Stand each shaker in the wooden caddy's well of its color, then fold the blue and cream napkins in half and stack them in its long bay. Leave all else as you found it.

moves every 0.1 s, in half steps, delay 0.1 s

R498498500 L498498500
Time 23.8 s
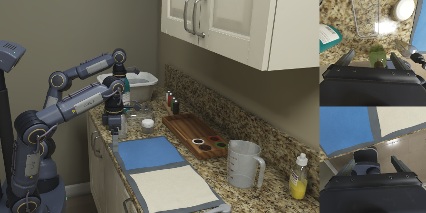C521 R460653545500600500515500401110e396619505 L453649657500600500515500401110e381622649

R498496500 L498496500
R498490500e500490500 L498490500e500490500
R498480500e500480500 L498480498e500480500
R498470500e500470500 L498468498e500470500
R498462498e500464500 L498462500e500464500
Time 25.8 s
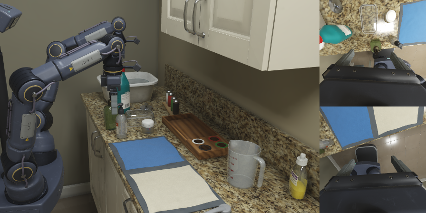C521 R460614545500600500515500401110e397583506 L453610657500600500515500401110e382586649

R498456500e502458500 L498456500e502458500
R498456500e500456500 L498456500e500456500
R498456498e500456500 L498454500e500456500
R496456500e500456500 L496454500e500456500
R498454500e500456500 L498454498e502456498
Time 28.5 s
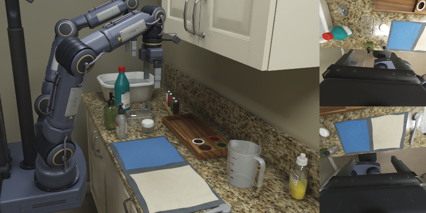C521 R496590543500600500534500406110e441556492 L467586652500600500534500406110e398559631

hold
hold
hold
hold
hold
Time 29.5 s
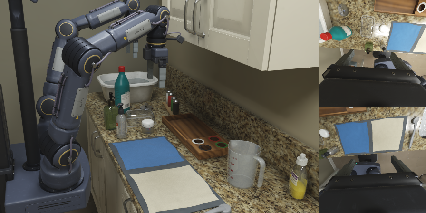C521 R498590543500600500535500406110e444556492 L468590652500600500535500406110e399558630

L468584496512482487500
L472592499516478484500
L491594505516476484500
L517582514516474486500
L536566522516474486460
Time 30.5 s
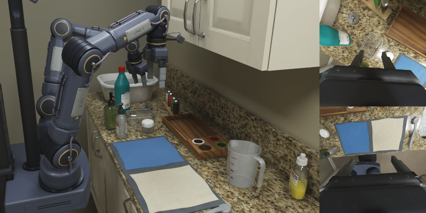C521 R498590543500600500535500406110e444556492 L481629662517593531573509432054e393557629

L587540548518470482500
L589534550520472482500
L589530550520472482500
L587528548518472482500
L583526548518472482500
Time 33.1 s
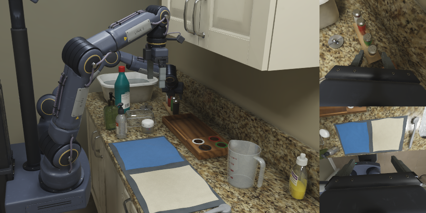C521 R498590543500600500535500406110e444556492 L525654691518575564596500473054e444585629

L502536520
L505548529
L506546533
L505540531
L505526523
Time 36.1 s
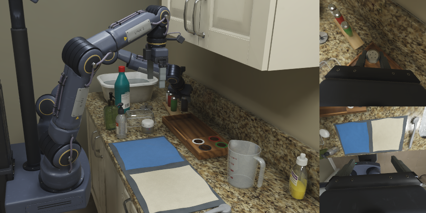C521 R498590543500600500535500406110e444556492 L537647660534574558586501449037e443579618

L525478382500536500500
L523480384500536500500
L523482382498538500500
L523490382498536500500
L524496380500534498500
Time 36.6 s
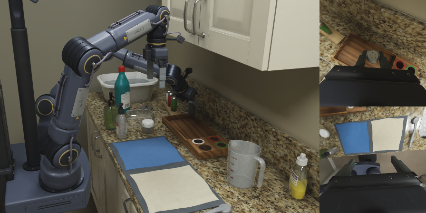C521 R498590543500600500535500406110e444556492 L544642629550574545566501425037e440575611

L523508382500528500500
L521514384500524500500e522518468
L523522384500522500500
L522526392500522498500
L520536398498520500500
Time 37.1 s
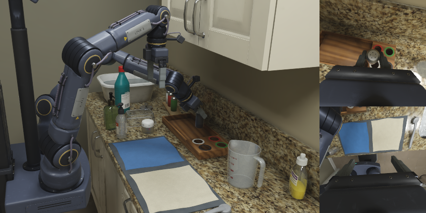C521 R498590543500600500535500406110e444556492 L551644599559574531546501411037e444577602

L515542417498514500500
L508542445500508500500
L503538470500504498500
L499520492
L498506500
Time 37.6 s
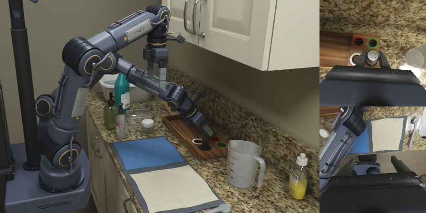C521 R498590543500600500535500406110e444556492 L556655580563574524535500406037e450584593

hold
hold
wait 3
L496498504
hold
hold
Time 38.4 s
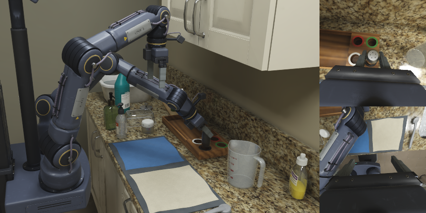C521 R498590543500600500535500406110e444556492 L556656579563574524535500406037e450585593

hold
L498498502
L496500504
L494504503
L493504505
L494504503
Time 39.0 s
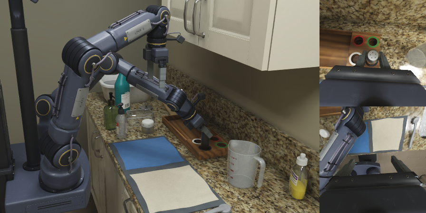C521 R498590543500600500535500406110e444556492 L555657580563574524535500406037e450584593

L494506503
L496508502
L498508500
L498508500
L498508502
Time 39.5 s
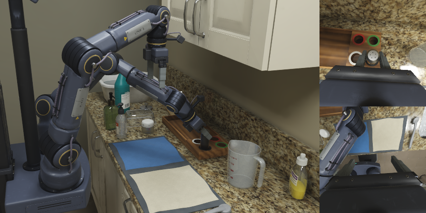C521 R498590543500600500535500406110e444556492 L555659580563574524535500406037e450585593

L496508502
L496510502
L496510502
L496510502
L496508502
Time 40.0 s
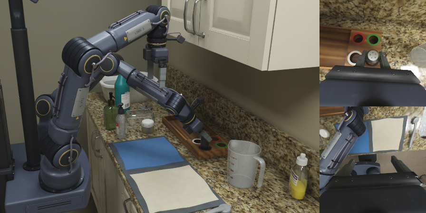C521 R498590543500600500535500406110e444556492 L555662581563574524535500406037e451585592

L496508502
L496508502
L496510502
L496508502
L496508502
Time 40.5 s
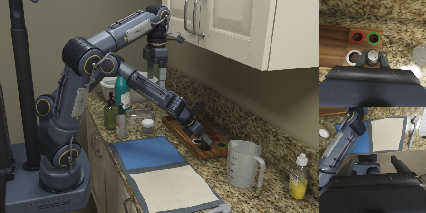C521 R498590543500600500535500406110e444556492 L555665581563574524535500406037e452586592

L496508502
hold
hold
L496500502500500502510
hold
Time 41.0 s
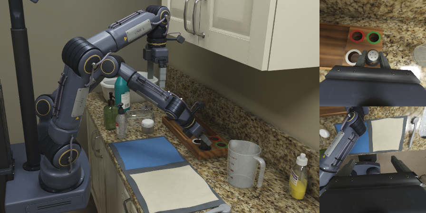C521 R498590543500600500535500406110e444556492 L555666581563574524535500406037e452587591

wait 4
L498498500
hold
L498498498
hold
hold
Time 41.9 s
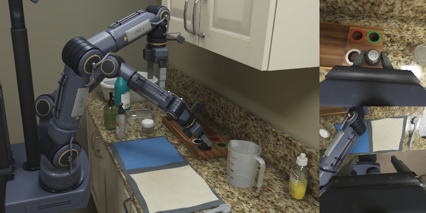C521 R498590543500600500535500406110e444556492 L555666580562574524535500406047e452587591

hold
L490468499
L482438500
L473422521500500498500
L468424549e460452548
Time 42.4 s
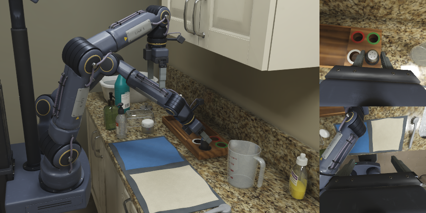C521 R498590543500600500535500406110e444556492 L553660580563574524535500406047e450584592

L467438577500500498500e459454560
L465452593500500498507e457458563
L466466601502500498500e459464560
L468474603502500498500e461472560
L470482601500500498500
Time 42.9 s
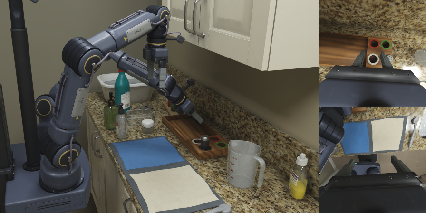C521 R498590543500600500535500406110e444556492 L545646599564573524535500406047e438572606

L470488605
L470492607
L472496604
L472500606
L472502604
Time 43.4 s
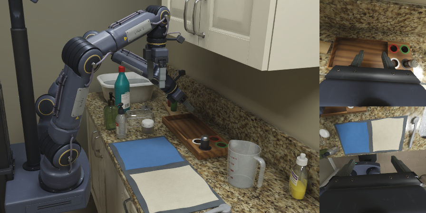C521 R498590543500600500535500406110e444556492 L538643626565572524535500406054e429568621

L472504606
L472504606
L474506604
L474506606
L472508606
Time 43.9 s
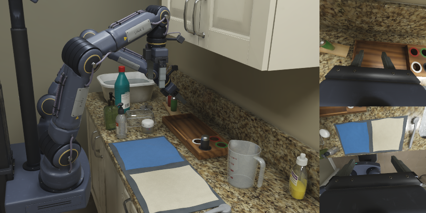C521 R498590543500600500535500406110e444556492 L531645654565572524535500406054e422569635

L472510604500500502500
L472512606
L473514600
L470514601
L470514601500500502500e479546558
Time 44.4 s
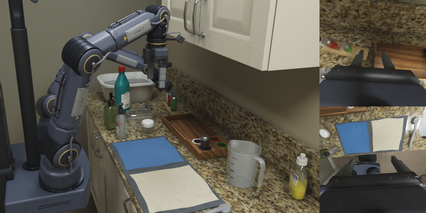C521 R498590543500600500535500406110e444556492 L524648681564573524535500406054e416576649

L475516592
L477518582
L483518560
L487516541
L494508517
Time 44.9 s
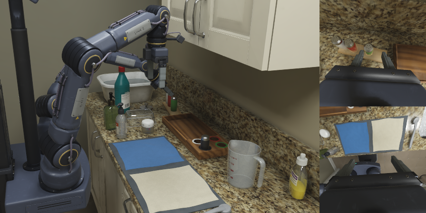C521 R498590543500600500535500406110e444556492 L518653704563574524535500406054e411587661

hold
hold
hold
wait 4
L500498496
hold
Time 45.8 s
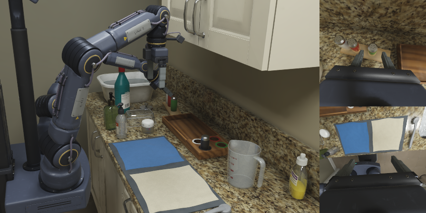C521 R498590543500600500535500406110e444556492 L517654707563574524535500406054e411588663

hold
hold
L510514503498500500500
L521532506498498502500
L533546510
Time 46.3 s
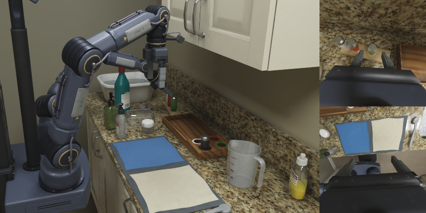C521 R498590543500600500535500406110e444556492 L518654707563574524535500406054e412589663

L537546512
L531538510
L521526508
L510512503
hold
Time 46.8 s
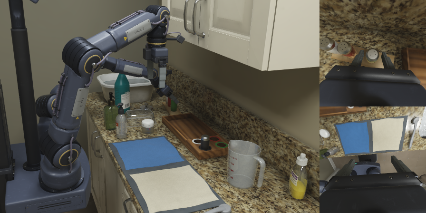C521 R498590543500600500535500406110e444556492 L526666710562575523536499407054e421599665

hold
L498496498500500500460
L498498498500500500460
L500498498500500500460
hold
L498496498500500500460
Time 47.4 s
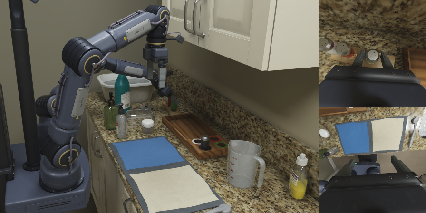C521 R498590543500600500535500406110e444556492 L527667710562575523536500407041e422600665

hold
hold
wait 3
L501466490
L507438477
L518426448502506498500
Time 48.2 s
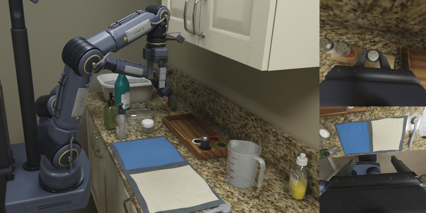C521 R498590543500600500535500406110e444556492 L527665710562575523536499407036e422599664

L527438421500510500500
L535450401500512500500
L538462394500512500500
L538470392500514500500
L538474394500512500500e521484470
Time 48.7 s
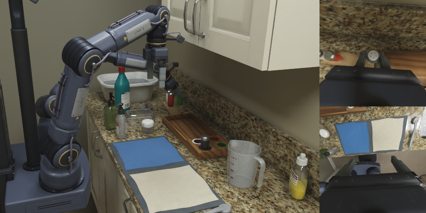C521 R498590543500600500535500406110e444556492 L535650690564575519528500404036e424589656

L538476394500512500500
L538480392500512500500
L539480388500512498500
L536482391500512498500
L537484389500512500500
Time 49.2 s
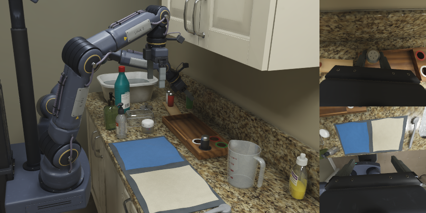C521 R498590543500600500535500406110e444556492 L546645662566574512518500402036e431585647

L536488391500512500500
L539490390500512500500
L539490390500514498500
L536496391500514498500
L536500391500514498500e543522459
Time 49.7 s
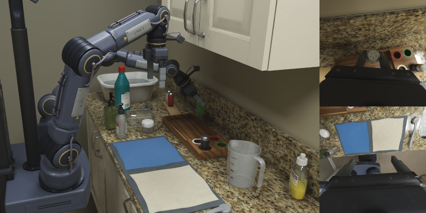C521 R498590543500600500535500406110e444556492 L556642633567574504506500400036e440585635

L537508389500514500500e545530455
L536516391500514500500e546534451
L534524393500514500500e546538449
L534530397500516498500
L531536405500516498500
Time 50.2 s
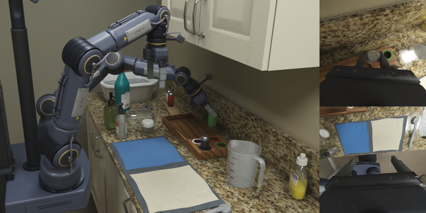C521 R498590543500600500535500406110e444556492 L566645608567574497495500400036e451592623

L525538420500516498500
L516534444
L508528467
L502516486
L498504496
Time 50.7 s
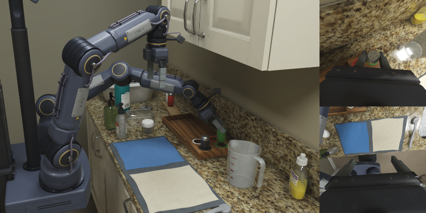C521 R498590543500600500535500406110e444556492 L573655587566574489483501401036e459601613

L498498500
hold
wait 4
L496498502
L496498504
hold
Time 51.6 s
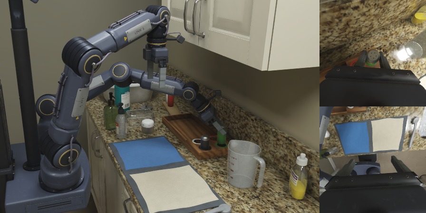C521 R498590543500600500535500406110e444556492 L574656586567574489483500401036e459602613

hold
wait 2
L498502502
L498504502
L498506502
L498506502
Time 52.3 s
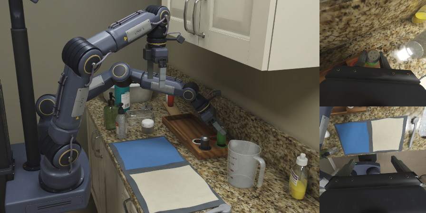C521 R498590543500600500535500406110e444556492 L574657586567574489483500401036e459602613

L498508502
L498508502
L498508502
L498506502500500500500
L496508502
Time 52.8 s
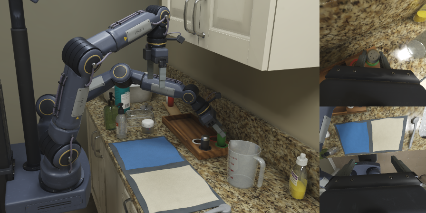C521 R498590543500600500535500406110e444556492 L574659586567574489483500401036e460603613

L496510502
L496512504
L496514504
L496510504
L496510504
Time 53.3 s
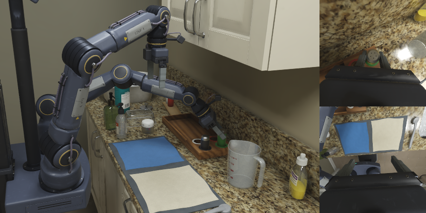C521 R498590543500600500535500406110e444556492 L574662586567574489483500401036e460604613

L496510504
L496510504
L496510504
L496510504
L496510504
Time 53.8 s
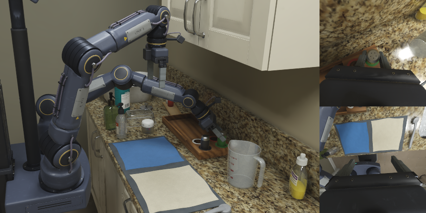C521 R498590543500600500535500406110e444556492 L574665586567574489483500401036e461605613

L496508504
hold
hold
hold
L496500504502500502510
hold
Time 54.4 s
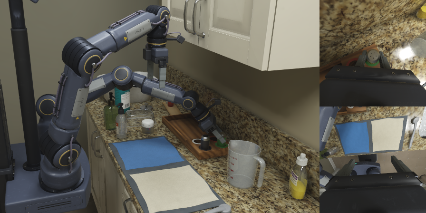C521 R498590543500600500535500406110e444556492 L574666586567574489483500401036e461606613

hold
hold
hold
hold
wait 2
L490468501
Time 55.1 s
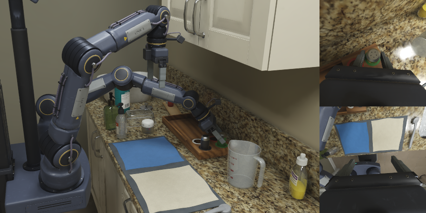C521 R498590543500600500535500406110e444556492 L574666587566574489483501401046e461606613

L481436506
L469418521
L463420538500496498500
L461436558500484498500
L460456572500472496507
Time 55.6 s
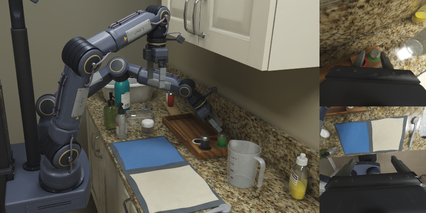C521 R498590543500600500535500406110e444556492 L569652591567574490484501401046e455595617

L456466586502464496500e456444513
L455470598502462496500
L454474603500464496500
L454476605500464496500
L454478605502464496500
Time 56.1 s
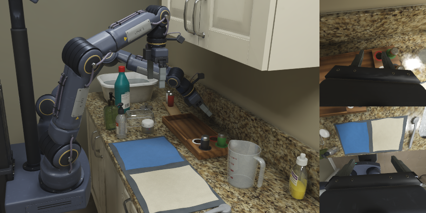C521 R498590543500600500535500406110e444556492 L558643613569571511514502401053e443580621

L454480605502464496500
L456482606502464496500
L460484606502464498500
L462488608502462498500
L461492610502462496500
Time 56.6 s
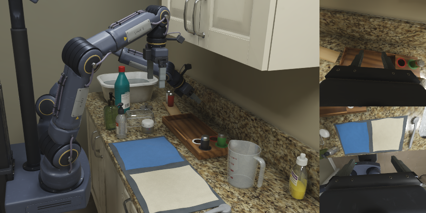C521 R498590543500600500535500406110e444556492 L547638641564569534545502411053e434572622

L462494608502464496500
L459498612502462496500
L460504608500462496500e506512517
L460508608500464496500e510516521
L460514608502470498500e511518523
